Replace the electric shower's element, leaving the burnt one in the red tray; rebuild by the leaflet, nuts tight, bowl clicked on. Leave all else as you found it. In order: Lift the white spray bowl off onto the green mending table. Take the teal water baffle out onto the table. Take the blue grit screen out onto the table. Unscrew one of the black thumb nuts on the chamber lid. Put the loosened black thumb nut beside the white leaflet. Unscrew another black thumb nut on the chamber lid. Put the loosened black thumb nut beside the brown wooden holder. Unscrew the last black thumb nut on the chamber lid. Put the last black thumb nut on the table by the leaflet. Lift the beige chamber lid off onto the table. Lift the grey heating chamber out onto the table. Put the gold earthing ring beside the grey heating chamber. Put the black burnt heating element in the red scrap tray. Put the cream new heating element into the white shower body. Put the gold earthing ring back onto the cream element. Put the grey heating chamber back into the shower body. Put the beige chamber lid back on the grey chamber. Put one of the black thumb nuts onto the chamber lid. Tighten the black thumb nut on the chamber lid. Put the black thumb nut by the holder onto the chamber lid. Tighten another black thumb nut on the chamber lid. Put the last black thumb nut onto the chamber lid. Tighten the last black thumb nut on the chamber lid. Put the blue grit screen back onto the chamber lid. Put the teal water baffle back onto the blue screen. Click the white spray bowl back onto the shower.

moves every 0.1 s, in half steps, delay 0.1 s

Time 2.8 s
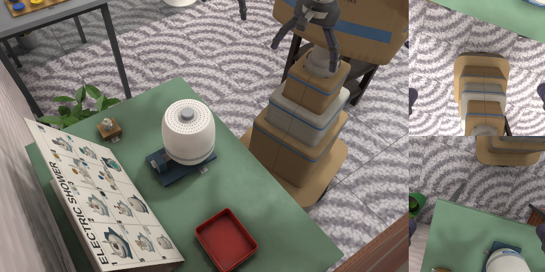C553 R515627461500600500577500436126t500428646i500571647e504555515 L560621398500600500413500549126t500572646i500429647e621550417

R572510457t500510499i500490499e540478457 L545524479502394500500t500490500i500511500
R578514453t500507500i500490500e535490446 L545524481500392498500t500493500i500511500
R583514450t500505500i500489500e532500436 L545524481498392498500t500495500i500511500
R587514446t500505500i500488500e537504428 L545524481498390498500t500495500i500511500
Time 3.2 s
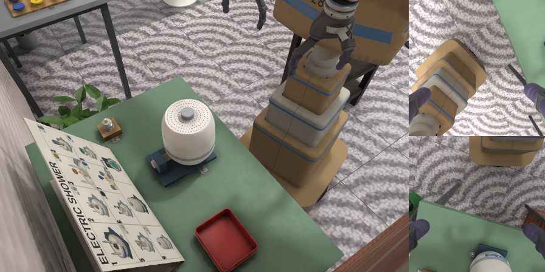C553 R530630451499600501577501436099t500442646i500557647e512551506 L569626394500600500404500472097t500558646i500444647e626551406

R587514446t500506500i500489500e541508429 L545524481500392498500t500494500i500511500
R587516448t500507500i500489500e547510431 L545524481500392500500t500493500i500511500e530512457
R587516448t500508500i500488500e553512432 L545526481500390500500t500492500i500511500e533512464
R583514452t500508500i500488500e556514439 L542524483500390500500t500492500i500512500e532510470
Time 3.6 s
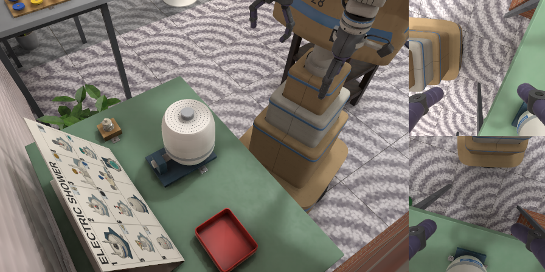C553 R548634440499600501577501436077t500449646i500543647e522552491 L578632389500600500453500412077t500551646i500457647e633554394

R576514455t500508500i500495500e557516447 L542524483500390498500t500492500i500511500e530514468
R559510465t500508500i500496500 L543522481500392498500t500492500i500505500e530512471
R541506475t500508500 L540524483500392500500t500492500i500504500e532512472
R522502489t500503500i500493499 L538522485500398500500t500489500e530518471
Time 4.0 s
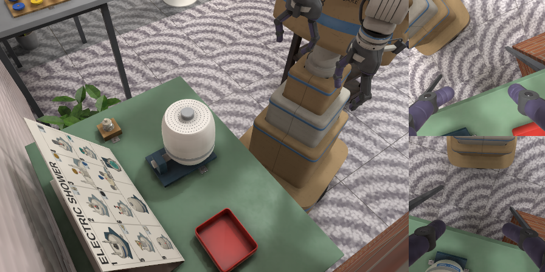C553 R564637430499600501577501436057t500461646i500534647e536555478 L588639384500600500542500409055t500539646i500468647e643557386

Rt500516497i500473493 L534518488500410498500t500496499i500510498e524520473
Rt500505499i500494499 L519510494500446498500t500483496i500527491
Rt500501500i500507501 L506502501500482500500t500494499i500506499
R500498504 Lt500500501i500491502
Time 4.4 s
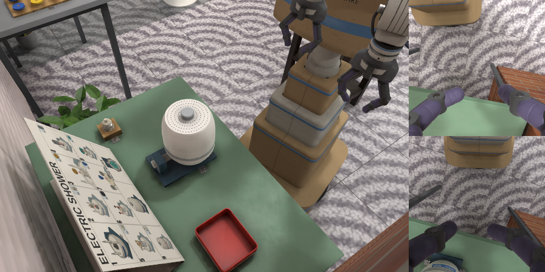C553 R565637429499600500577500436039t500469645i500524645e537555478 L593642382500600501576501435023t500525644i500486642e647560382

hold
hold
Lt500501500
R500496504 L500494504
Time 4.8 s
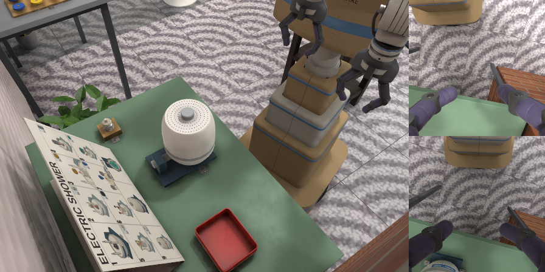C553 R565637429500600500577500436050t500466646i500532646e537555477 L593642382500600501576501435043t500531646i500471646e647560382

R499494506 L499494506
hold
hold
hold
B501500499
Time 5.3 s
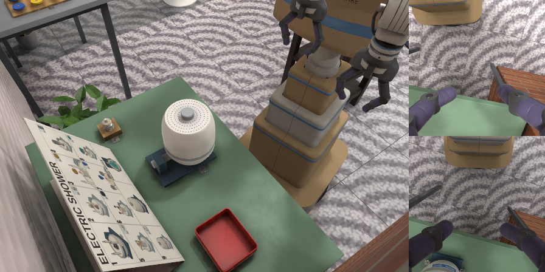C553 R565637430500600500577500436050t500466646i500533646e537555478 L593641382500600501576501435044t500531646i500470647e647560382

B505500497
B512501493
B518501489
L498498500 B524502485
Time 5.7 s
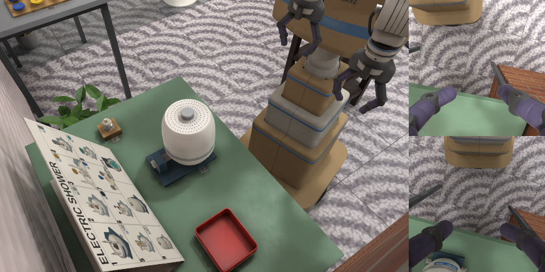C553 R562637428499600500576500435050t500466646i500533646e535555476 L590641380500600500575501434044t500531646i500470647e644560380

B530502481
B534502479
B539502476
B542502474
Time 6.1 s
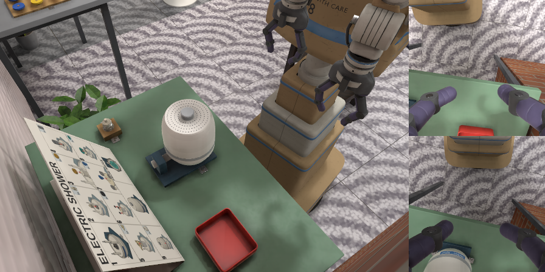C553 R551637420499600500572500430050t500466646i500533646e527555471 L575641371500600501571501430044t500531646i500470647e631560368

B543502474
B545503473
B545503472
B542502474
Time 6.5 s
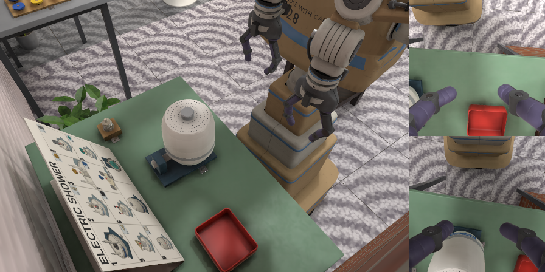C553 R534637410500600500566500425050t500466646i500533646e515555463 L554641359500600501565501424044t500531646i500470647e610560352

B541502475
B536502478
B533502480
B528502482
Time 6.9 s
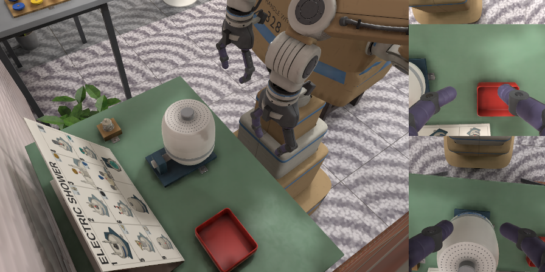C553 R517637402500600500560500420050t500466646i500533646e500555456 L533641350500600501559501419044t500531646i500470647e586560337

B523501486
B515501491
B509501494
hold
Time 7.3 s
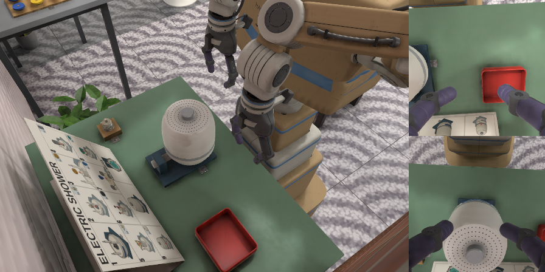C553 R510637399500600500557500418050t500466646i500533646e496555454 L525641346500600501557501418044t500531646i500470647e578560332

hold
hold
hold
hold
